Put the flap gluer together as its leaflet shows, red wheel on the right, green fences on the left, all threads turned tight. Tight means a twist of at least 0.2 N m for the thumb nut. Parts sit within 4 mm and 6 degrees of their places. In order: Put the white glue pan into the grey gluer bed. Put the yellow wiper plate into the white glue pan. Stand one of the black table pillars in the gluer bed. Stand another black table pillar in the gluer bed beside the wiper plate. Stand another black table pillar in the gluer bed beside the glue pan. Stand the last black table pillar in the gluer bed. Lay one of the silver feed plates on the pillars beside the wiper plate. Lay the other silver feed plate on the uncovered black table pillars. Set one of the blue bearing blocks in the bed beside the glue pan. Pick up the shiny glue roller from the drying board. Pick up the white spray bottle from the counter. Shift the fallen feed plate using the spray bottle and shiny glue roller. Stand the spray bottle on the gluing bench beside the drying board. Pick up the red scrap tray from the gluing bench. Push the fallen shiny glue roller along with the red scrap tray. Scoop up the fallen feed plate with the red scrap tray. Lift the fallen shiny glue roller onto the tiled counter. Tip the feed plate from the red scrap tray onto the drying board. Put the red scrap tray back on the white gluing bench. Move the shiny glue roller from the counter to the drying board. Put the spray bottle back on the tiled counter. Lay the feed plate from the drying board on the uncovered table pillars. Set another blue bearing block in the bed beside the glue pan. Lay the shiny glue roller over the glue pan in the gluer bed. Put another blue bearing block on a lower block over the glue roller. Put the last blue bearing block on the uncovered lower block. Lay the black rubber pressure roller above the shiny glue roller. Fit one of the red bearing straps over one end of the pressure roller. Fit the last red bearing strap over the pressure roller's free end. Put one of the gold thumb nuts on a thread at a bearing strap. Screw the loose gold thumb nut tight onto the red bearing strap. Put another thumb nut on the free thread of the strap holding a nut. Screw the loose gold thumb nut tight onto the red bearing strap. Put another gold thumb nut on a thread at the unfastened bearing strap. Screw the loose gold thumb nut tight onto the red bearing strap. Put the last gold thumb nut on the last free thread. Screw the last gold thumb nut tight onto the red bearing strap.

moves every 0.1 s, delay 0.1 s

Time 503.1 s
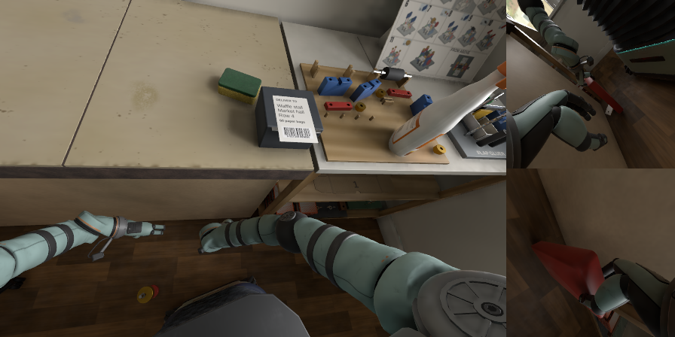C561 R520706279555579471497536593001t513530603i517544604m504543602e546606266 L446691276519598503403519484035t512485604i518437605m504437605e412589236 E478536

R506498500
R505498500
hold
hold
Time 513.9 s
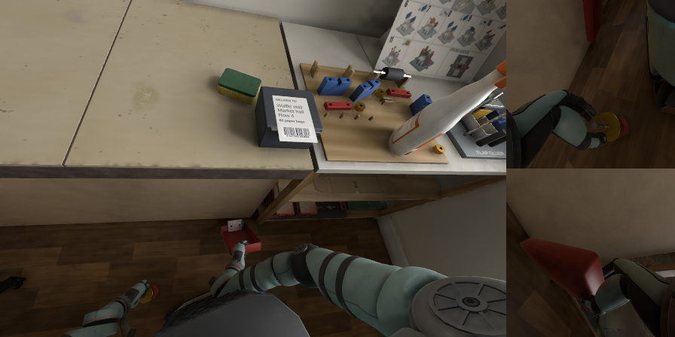C561 R531704264549586514503482598000t512530603i517543604m504542602e556614249 L438723225491596474466472410032t513483604i518438605m504438605e415608189 E478536

L500509500
L500509500
L500509499500500500500
L500508500
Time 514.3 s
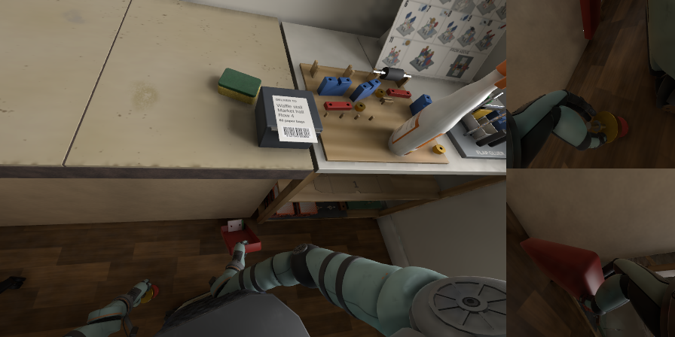C561 R531704264549586514503482598000t512530603i517543604m504542602e556614249 L438728225491596474466473410032t513483604i518438605m504438605e421611192 E478536

L501506500
L501502499
hold
hold
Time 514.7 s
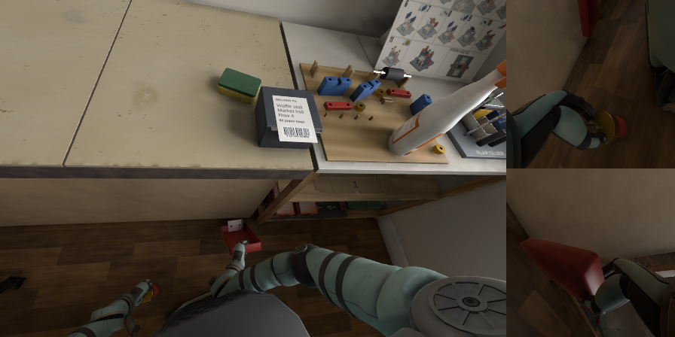C561 R531704264549586514503482598000t512530603i517543604m504542602e556614249 L438731225491596474466472410032t513483604i518438605m504438605e426613194 E478536

hold
Lt500496500i500505500m500505500
hold
Lt500496500m500505500
Lt500496500i500505500m500505500
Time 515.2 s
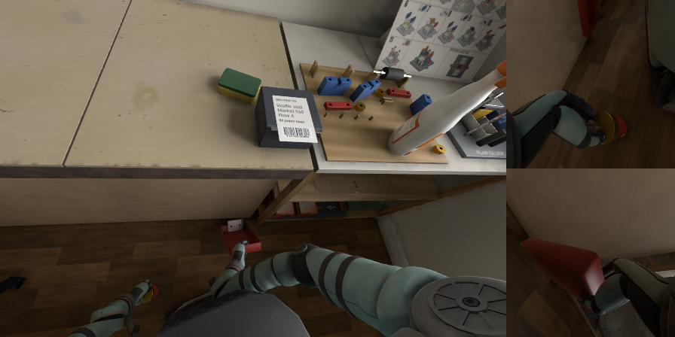C561 R531704264549586514503482598000t512530603i517543604m504542602e556614249 L438731225491596474466472410025t513480604i518442605m504442605e426613194 E478536

Li500505500m500505500
Lt500497500m500505500
Lt500496500i500505500m500505500
Li500505500m500505500
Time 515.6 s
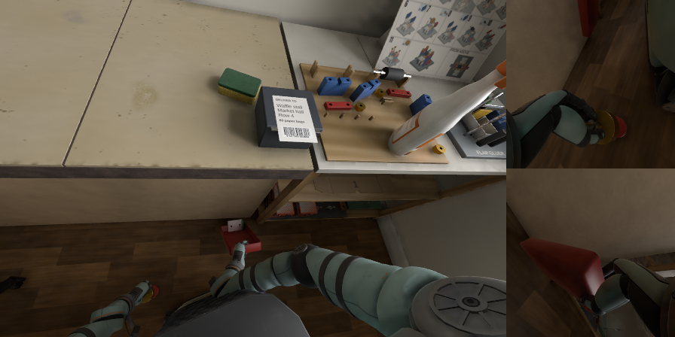C561 R531704264549586514503482598000t512530603i517543604m504542602e556614249 L438731225491596474466472410016t513476604i518447605m504448605e426613194 E478536

Lt500496500i500505500m500505500
Lt500501500i500505500m500505500
Li500505500m500505500
Li500505500m499500500
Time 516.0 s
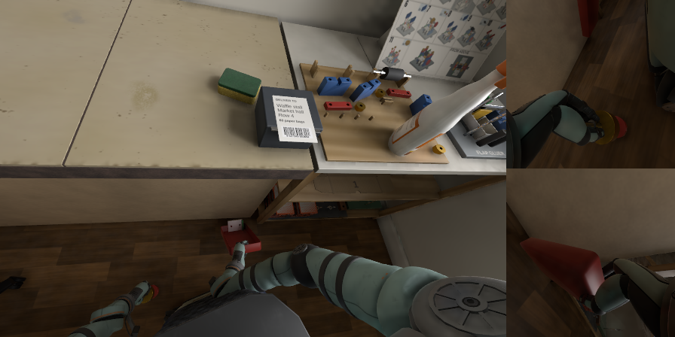C561 R531704264549586514503482598000t512530603i517543604m504542602e556614249 L438731225491596474466472410010t513475605i518453606m504453606e426613194 E478536

Lt500493499i500503499m500502499
Rt504531484i500489495m500488493 Lt501481494i499509495m500505497
Lt502477492i499511494m501507496
hold
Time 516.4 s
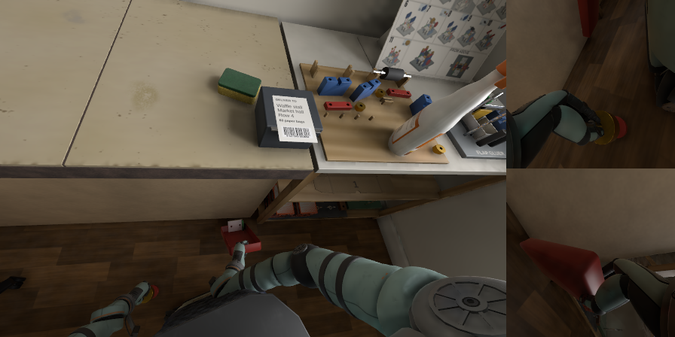C561 R531704264549586514503482598000t512529603i518542604m504542602e556614249 L438731225491596474466473410005t513473604i518457604m503454605e426613194 E478536

Ri498494498m500489493 Lm501509496
Ri498496499 Lt501482493i498509496m500511495
hold
Rt505531484i498492497m500488493
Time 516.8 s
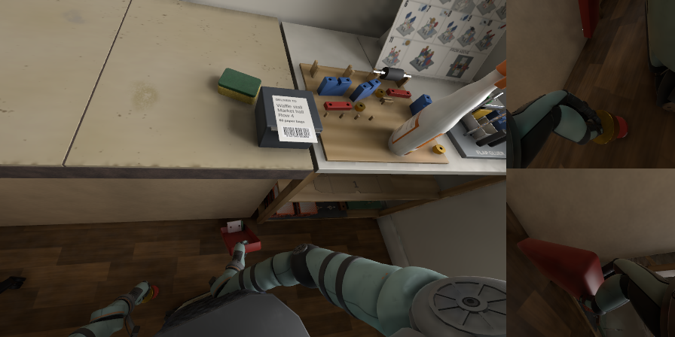C561 R531704264549586514503482598001t512530603i519544604m505543602e556614249 L438731225490596475466473410002t514470604i518459604m502453605e426613193 E478536

Ri498490496m500487492
L500497500t501483493i499509496m503508496
Ri499489496m501489494 L500495500
L501493500
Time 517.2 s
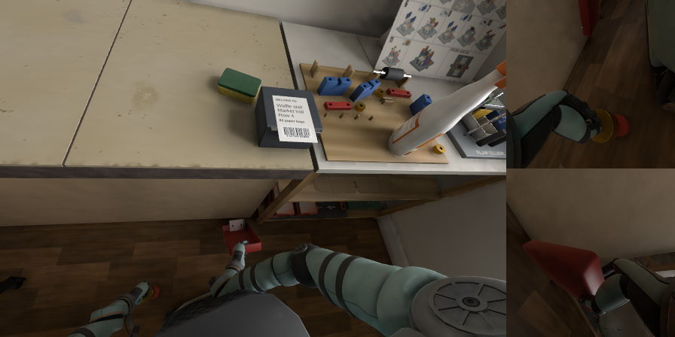C561 R531704264549586514503482598001t512530603i518543604m503542602e556614249 L438731225490596474466473410000t515468603i519460603m502454605e426613193 E478536

Ri498491496m501490494 L501491499t500482492i496509495m501510495
Ri497493497m502492496 L500490500t501480491i496510495m500511495
L500490500t501478489i495511494m500512494
Rt505530484i499490496m500488493 L500490500i495512493
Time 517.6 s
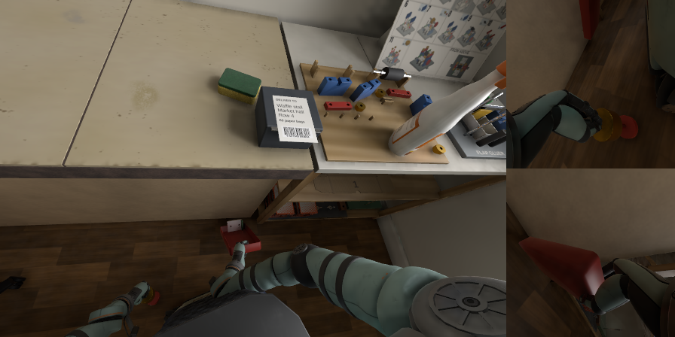C561 R531704264549586515503482598001t513530603i518544604m505543603e556614249 L438728225490596474466472410000t514465602i519459604m502454606e422611192 E478536

Ri499489495m499484489 L500491500t503479489i498517491m503513493
L501493499m503513494
Ri499491496m500487491 Li497516492
Rt506531483i499491496m501490493 L500497500
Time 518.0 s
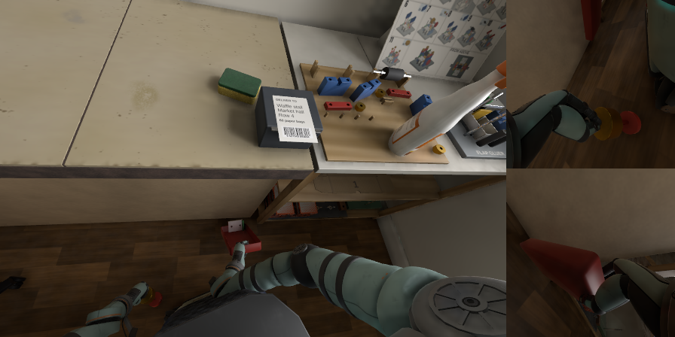C561 R531704264549586515503482598000t512530603i518543604m503542602e556614249 L438725225490596474466472410000t513464602i518460604m502454606e418610190 E478536

Lt503478489i497517491
Ri498493497m501490494 Lt503478489i497518491
Ri499491496m501491495 L502497500502501500500
L501497499504501502500m504512494
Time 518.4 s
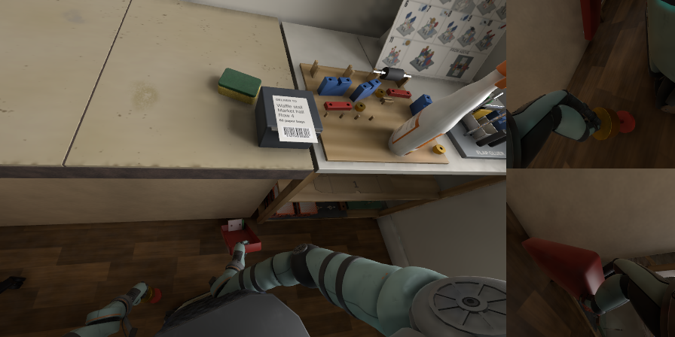C561 R531704264549586514503482598000t513530603i517543604m503543602e556614249 L438725225490596475466473410000t513464602i518460605m501455606e418610190 E478536

Ri499489496m500487493 L501496499506501504500i497519490m504513494
Rt504530484i499491497m498484489 L500496499507501505500t504478488
L500496499507501505500t504477488
Ri500489495m500487492 L500496498507501505500i497518490m504514493
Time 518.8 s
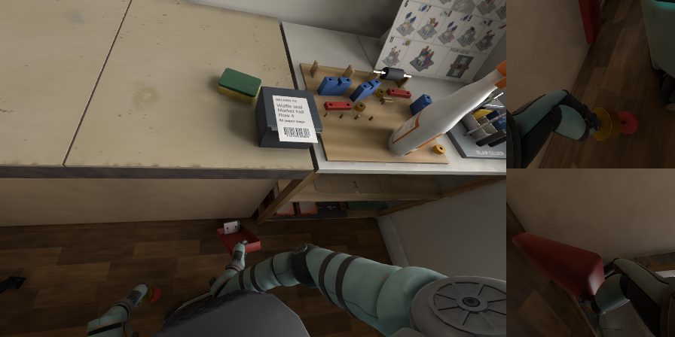C561 R531704264549586515503482598000t513530603i517543604m504542602e556614249 L438725225485597483466479408000t511464602i518461604m500455607e422611183 E478536

Ri499490495m501489493 L500496498507500505500t505476488m504515492
Ri498492497m501490494 L501496498507500505500m504516492
Ri497496499 L501496499507501505500
Ri499492497m501491495 L500496499507501505500
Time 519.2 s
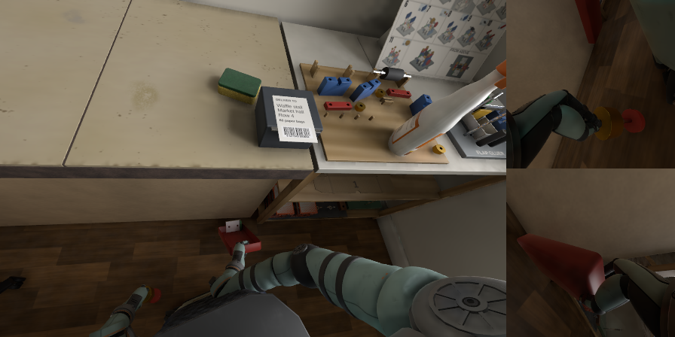C561 R531704264549586514503482598000t513530603i518543604m503542602e556614249 L438724225478597493467486407000t510464603i518464603m503454608e431613174 E478536

Ri499489495m502492496 L499497498507501505500t506475487m502518490
Rm501490495 L500497497506501505500i498514492
Ri498492497m499485490 L501497496504501504500
Ri498493497m498484488 L501498497502500502500e517501503
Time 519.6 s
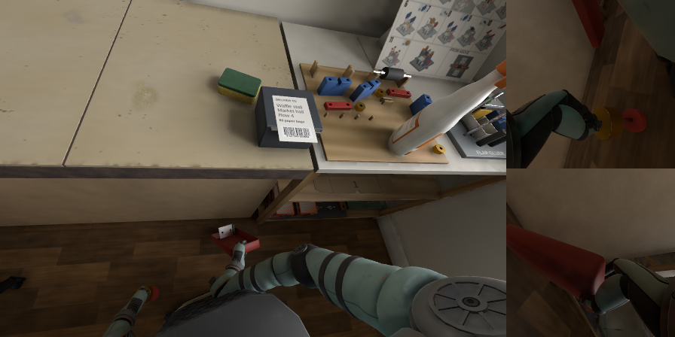C561 R531704264549586514503482598000t512530603i519542604m506543603e556614249 L437724224471596503466492406000t510464603i517464603m503454608e446614170 E478536

Rt506530484m500486491 Le509501504
Ri499490495m501489493
R500498499
hold
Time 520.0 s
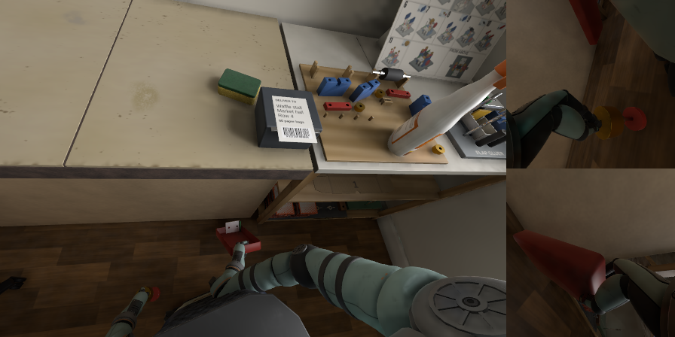C561 R531704264549586515503482598000t512530603i518543604m503542602e556614249 L437724224470595504466493406000t510464603i517464603m503454608e450615170 E478536

Ri498492497m502491495 B499499499
B495495496
Rm502492496 B486487490
Ri499488495m502493497 B475479483
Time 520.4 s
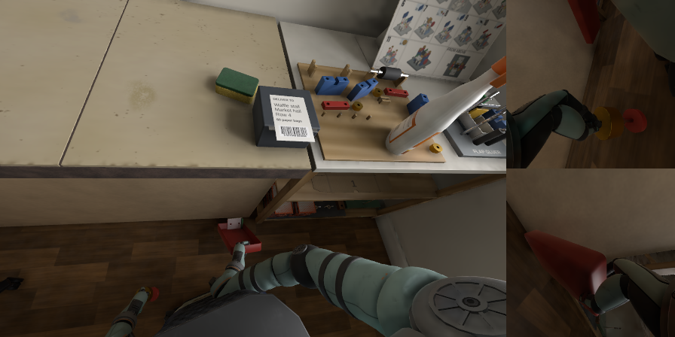C561 R532704264550586514503482598000t513531603i517544605m502542602e556614249 L438724224470595504466493406000t510464603i517464603m503454608e450614170 E478536

Ri500487494 B466472476
B460466471
Ri499490495 B456462468
Ri495495498m502493496 Li498513493m502519489 B454461468
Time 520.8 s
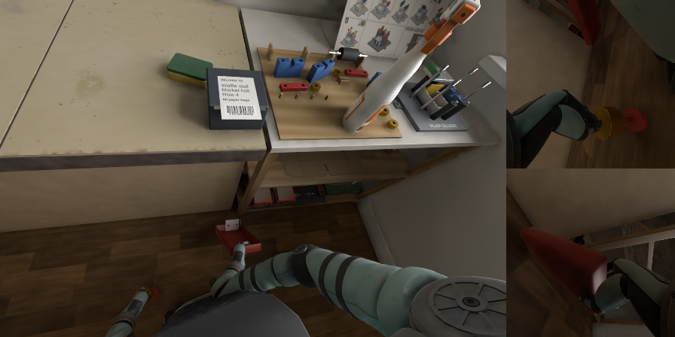C561 R531704264549586514503482598000t514530603i523543604m502541602e553614251 L437724224470595504466493406000t510464603i517464603m503454608e448614171 E478536

B455462469
Ri496491496 B458465471
Rt503529484i498487494 B464470474
B473477480
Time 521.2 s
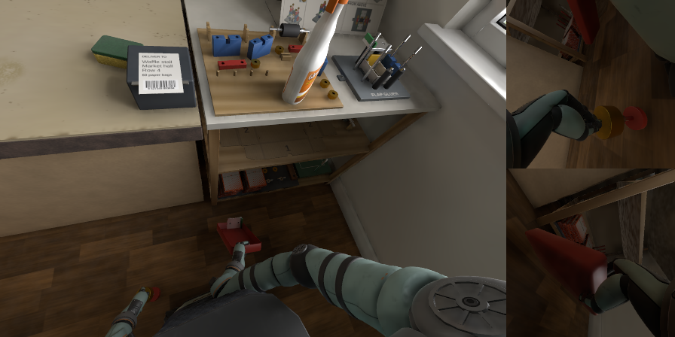C561 R530704264549586515503482598000t514531603i518545605m502542602e552615251 L436724224470595504466493406000t510464603i517465603m503454607e447615171 E478536

Li498511494 B483485487
Rt503529484i496491496 B492493495
Ri495492497m502491495
hold
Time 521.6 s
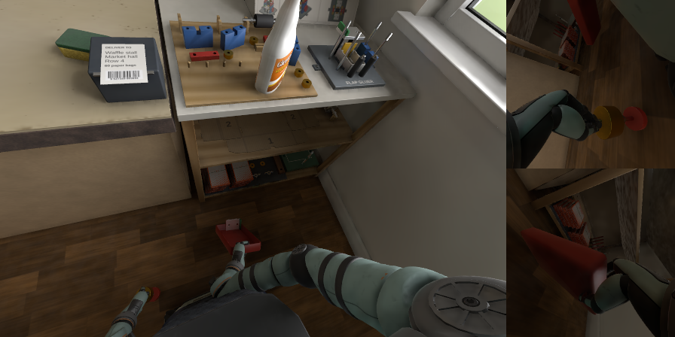C561 R530704264549586514503482598000t514531603i520544605m502542602e555614250 L436724224470595504466493406000t510464603i517465603m503454607e450615171 E478536

Ri498488495m502490494
Ri499488494m499486490
hold
Ri497492496m501488492 Li498510495m502520489
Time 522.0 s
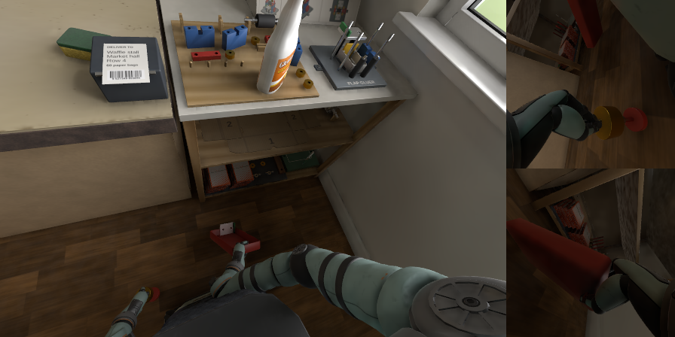C561 R531704264549586515503482598000t513531603i521543604m503542602e556614249 L437724224470595504466493406000t510464603i517465603m503454607e450615170 E478536

hold
hold
Ri498490496
L500497500
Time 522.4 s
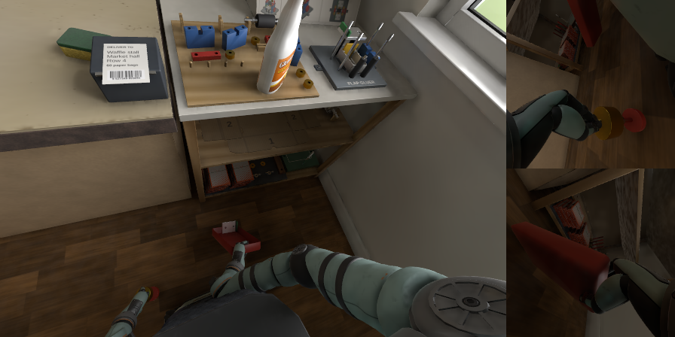C561 R531704264549586515503482598000t513531603i518544604m504543602e556614249 L437724224470595504466493406000t510464603i517465603m502455607e450615170 E478536

R500495500 L500494501
R500491501 L500491502
R500488502501500500500e510501500 L499488502501501501500
R501486503501500499500e512501499 L498485504
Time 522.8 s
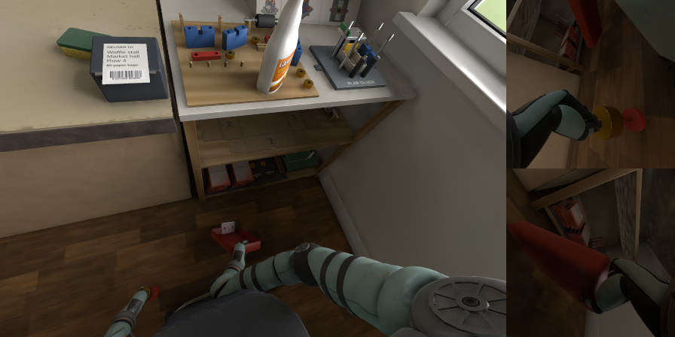C561 R531702264549586514503482598000t513531603i520543604m504543602e557614250 L437722225470595504466493406000t510463603i518465603m502455607e448614168 E478536

R501483505 L497481506501501501500
R501480505502500499500 L498478505501502501500
R501477505 L499474506501502501500
R501474506501500499500e518500497 L498471507501502501500
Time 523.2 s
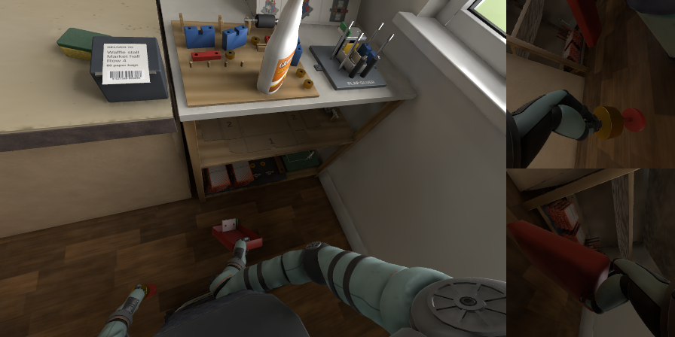C561 R531694266551585515503481598000t513531603i520543604m504543602e564614251 L436714227468595506464493407000t510463603i518465603m502455607e436611163 E478536

R501472507501501499500e519501490 L497469507501502501500i498509495
R501471508502501498500e517501490 L497468508501502501500
R501470508e515501489 L497468509502502501500
R501470507502500498500e513501489 L497468509502502501500
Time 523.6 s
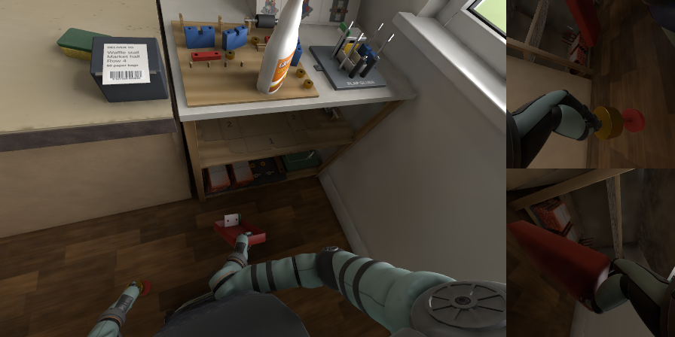C561 R532682270553583515503481598000t513531603i520543605m504543602e572614248 L435701231467594508461494408000t510463603i518465603m502455607e420605161 E478536

R501470507e510501488 L497468509501503501500
R501470508502500498500e508501489 L497468509501502502500
R501470508502500498500e506500491 L497467509502502502500
R501470507502500498500e504500490 L497467509502502501500
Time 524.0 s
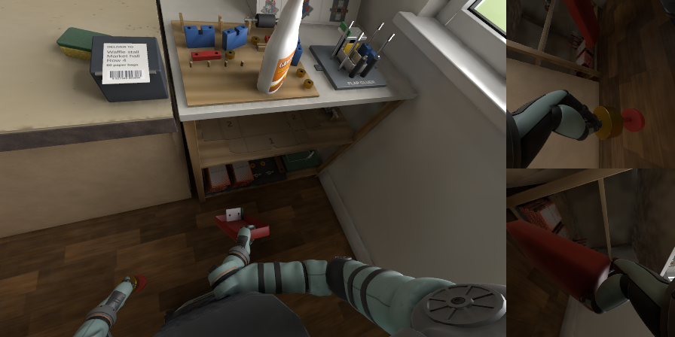C561 R532669273556582515503480598000t512531603i520543604m504543602e578614243 L433687235465593510458494409000t510463603i518465603m502455607e411599160 E478536

R501470507t505529485i497489495e503501489 L497468510502502502500
R501471507502500499500e501502488 L497468509501502502500
R501470507502501498500e499502487 L497468509501502501500t505476487i498508496m503520488
R501469507502501498500e497501487 L497468509502502501500
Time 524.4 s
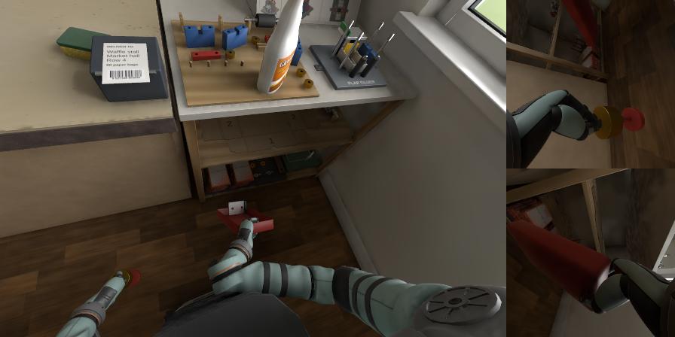C561 R532657277558580516503479598000t512531603i518543604m504543602e580615237 L432674239463592513456495411000t510463603i518465603m502455607e403593161 E478536

R501470507502500498500e496501488 L497467509502502502500
R501471507502500498500e494502489 L497467508502502502500
R501472507502500498500e493502491 L498469508501502501500
R501474506e493501494 L498471508501502501500
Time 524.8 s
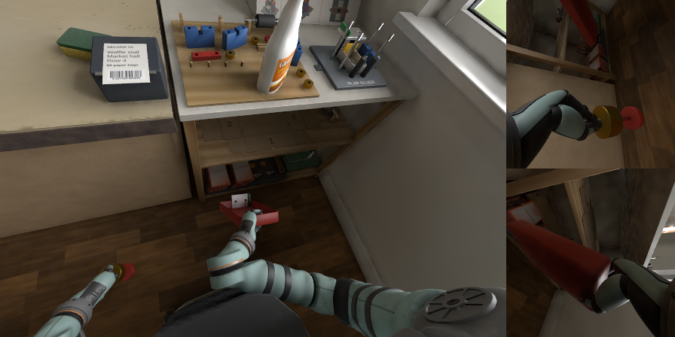C561 R533644280560578516503478597000t512531603i518543604m504543602e578615231 L430660243462591516453496412000t510463603i518464603m502455607e397587162 E478536

R501477505502500499500e493501495 L498474507502502502500
R501479505e492501496 L498476506
R501482504501500499500 L498480505501501501500
R501485503501500499500 L499483504
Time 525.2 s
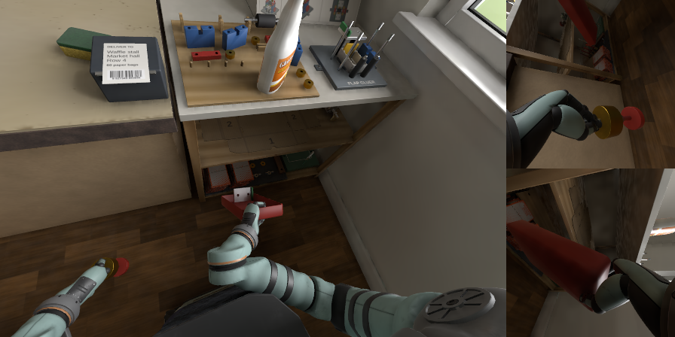C561 R533635283562577517502477597000t513531603i518543604m504543602e576616228 L429650246461590519451497413000t510463603i518465603m502455607e392582164 E478536

R501488502 L500487503501501501500
R500491502e494501497 L500490502
R500494501i498488494e495501497
R501497499501500500500e498500500 L501496499
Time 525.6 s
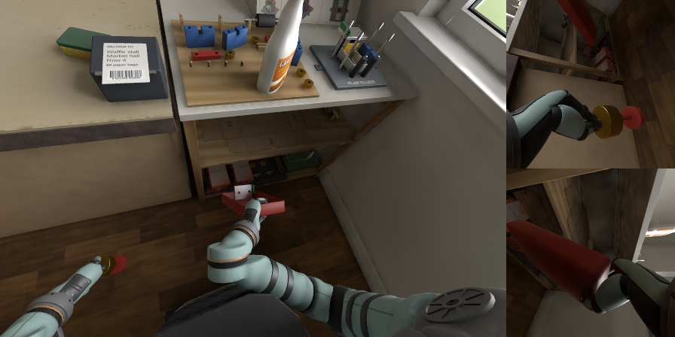C561 R533630284562576517502477597000t512531603i518543604m504543602e574616227 L428646248460590520450497414000t510463603i518465603m502455607e390580166 E478536

R501498499e499499501
Ri501487493e499499502
R501498500501500500500
hold
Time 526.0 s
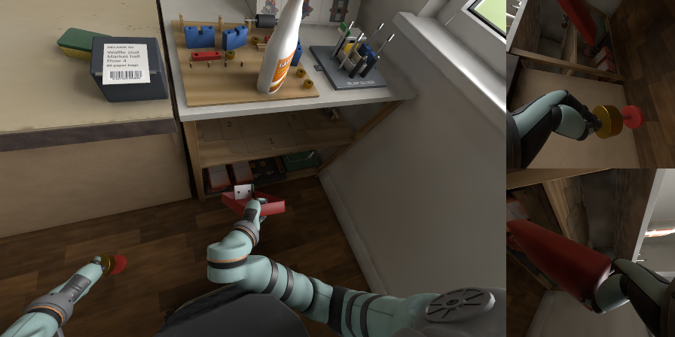C561 R533631284563576517502476597000t512531603i517542604m504543602e573616227 L429646248460590520450497414000t510463603i518465603m502455607e390580166 E478536

Rt505529484i498491496
R500496499 L500494500i498507496
R500491499e498493501 L500490500e501495499
R500487500i499489495e499486501 L501486500e505492496
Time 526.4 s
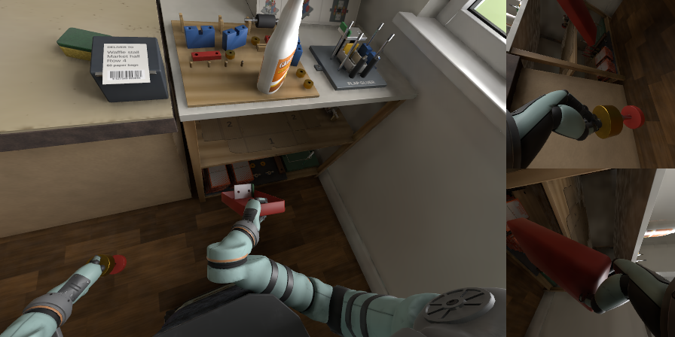C561 R533630284563576517502476597000t513531603i518543604m504542602e573617227 L428645248460590520450497414000t510463603i518465603m502455607e390580166 E478536

R501483500502500501500e500481501 L501482500501500500500e507489495
R501481499e501477500 L501480500e508486495
R501478499i496491496e500473500 L501477500e508482495
R501475499e500472500 L501474499e507479496
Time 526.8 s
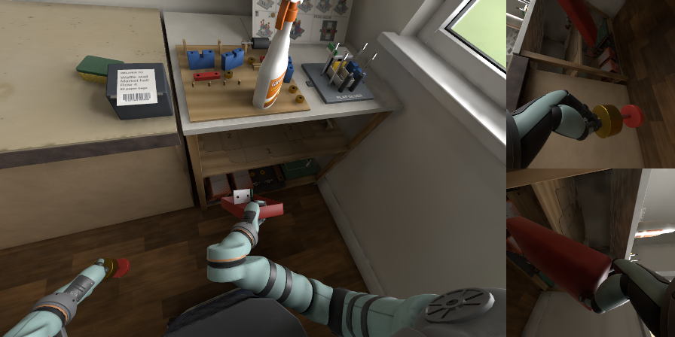C558 R531634290563576519501475597000t514531603i522542604m504542602e572620233 L426649253460589520451498413000t510462602i518464603m502455607e391586168 E478536

R501472500e498473500 L501471499e505478496
R500473500i498489495e498474500 L501473500501500501500t504477487i498506497m503520488e505479497
R500477500501500501500e499474500 L501477500e505480498
R500480499e500474500 L501478499500500500500e505480498
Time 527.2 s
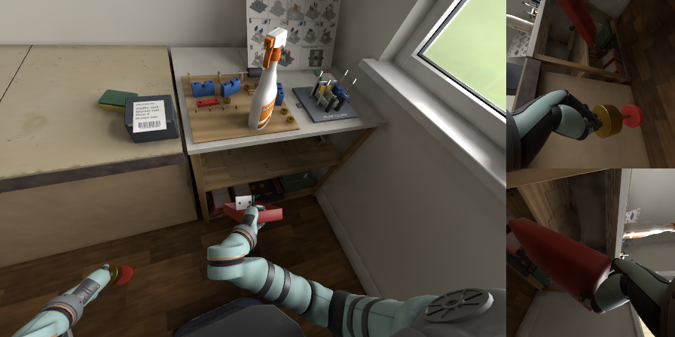C555 R527637299563576519501475597000t514531603i519543604m504542602e569623241 L423653261459589521451498413000t511462602i519464603m502456607e392591172 E478536

R501479499e500474500 L501477499t503477488i497504498m503520488e505479498
R501479499e500474500 L501479499e505480499
R501479499e500474500 L501478500e505480499
R501478499e499474500 L501476500i498509496e504479499
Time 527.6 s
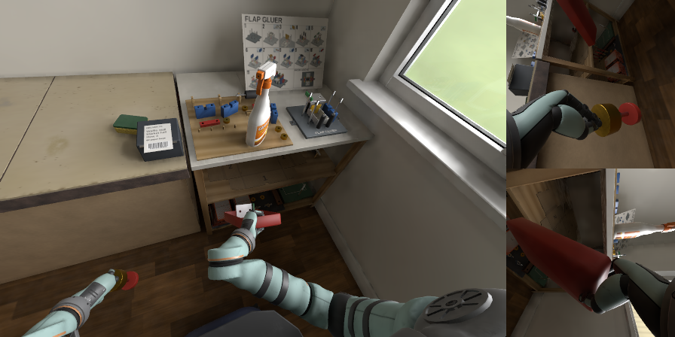C551 R524642306562576520500475597000t514531603i520543604m504542602e566625248 L420658267459589520452498412000t510461602i518463604m502456606e392596177 E478536

R501478500e499474500 L501477499e504479499
R500479500e499474501 L501479499t504478488i498510495e504480499
R500478499e499475500 L502478499e504480499
R501478499e500475500 L502477499e504479499
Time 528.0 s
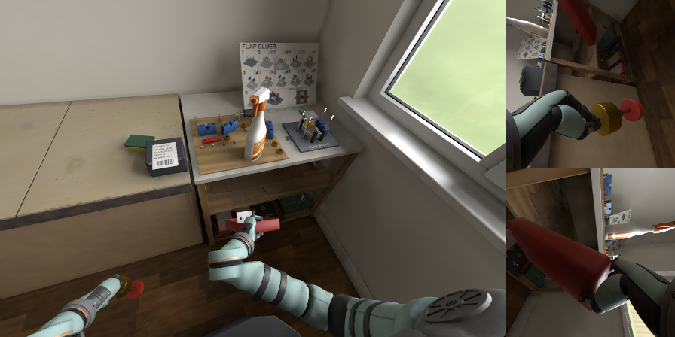C548 R521646313562576520500475597000t514531603i520543604m504542602e564626255 L418661273459589520453498412000t509462602i517465603m502456606e392599183 E478536

R502480499e500475500 L501478499i499506497e504479500
R501478499e499475500 L501477500e503479500
R501478499e499475500 L501477500e503480500
R501478499e499476500 L501477499i500509495e503479499
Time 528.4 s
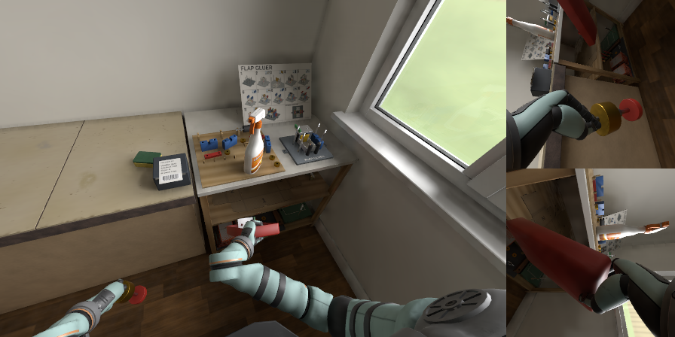C546 R519649319562576520499475597000t514531603i520543604m504542602e562627261 L415664279459589520453498412000t508461602i516465603m502456606e391602188 E478536

R501479499e499476500 L501478499e503480499
R501480499e499476500 L501480499e504481500
R501479500e499476500 L502479499t506477487i500505497e503480500
R501478500e498476500 L502477499i500504498e503479500
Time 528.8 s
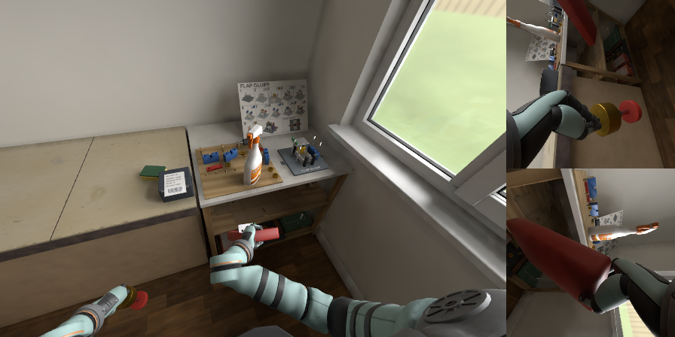C543 R517652324562576520499475597000t514531603i520543604m504542602e560628266 L413667284459589519453498412000t509461602i517466602m502457606e391604192 E478536

R501479499500500500500e499476500 L501477499e503479499
R501478499e499476500 L501477499i500506497e503479499
R500477499e499476500 L501477499499500499500i500508496e502479500
R501478499e499477500 L501477499e502479500
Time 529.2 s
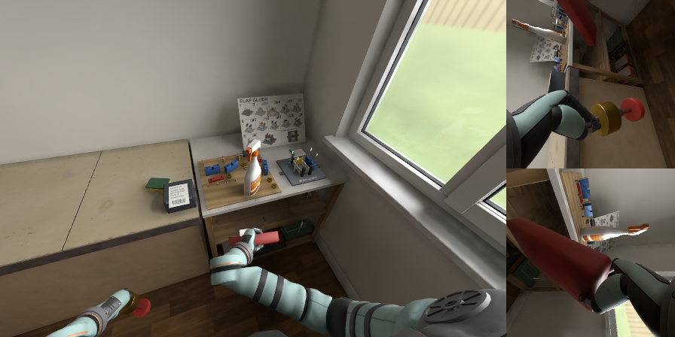C541 R514653329562575520499475597000t514531603i520543604m504542602e557628270 L411669289459589519453498412000t508461602i516466602m502456606e390606197 E478536

R501479499e499477500 L502478499500500500500i500505498e503480499
R501478499e499477500 L502477499t506478488i499503499m503519488e503480499
R501478499i496488494e499477500 L501477499e503480499
R501480499500500501500e499477500 L501479499i500507496e503480500
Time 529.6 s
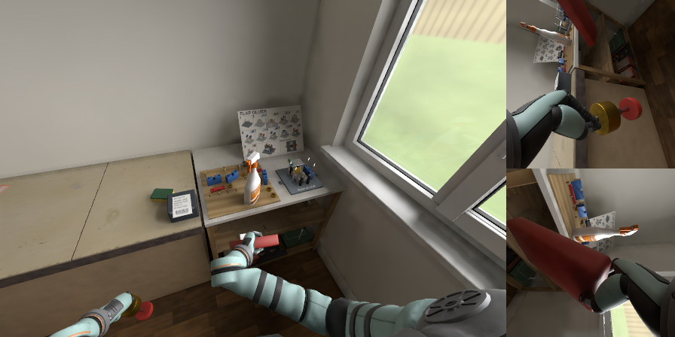C539 R513655333562575520499475597000t514531603i520543604m504542602e556628274 L410670293460590519453497412000t508461602i516466602m502457606e390607200 E478536

R501482499e499477500 L501481499e504481500
R501485499e499479501 L502484499i500505498e504484500
R501489499e500485501 L502489499i500501500e503489500
R501494499e500493501 L501492499e502495500
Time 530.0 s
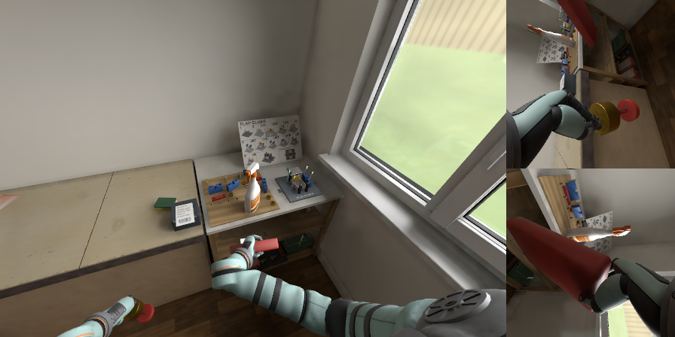C538 R512658336562576520499476597000t514531603i521542604m504542602e554627277 L409673296460590519453497412000t509461602i517467602m502457606e391609203 E478536

Li500503499e501499500
L501496500500500500500
hold
Li499501500
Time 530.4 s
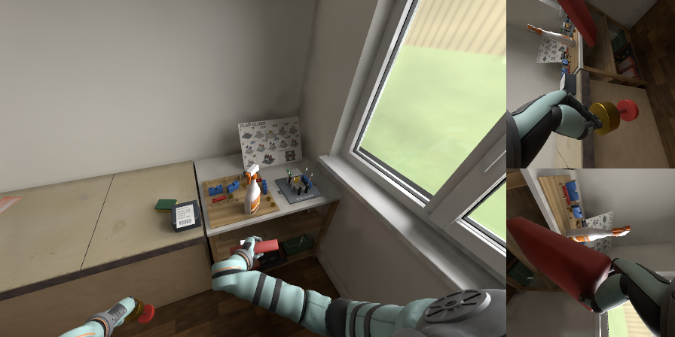C538 R511659336562576520499476597000t514531603i521542604m504542602e554626278 L408674296459590518453497412000t510460602i518466602m503457606e391609203 E478536

hold
R501496499500500500500
R501493498 L499494500500500500500i498504498m503519488
R500489496500500500500 L497491502499500501500
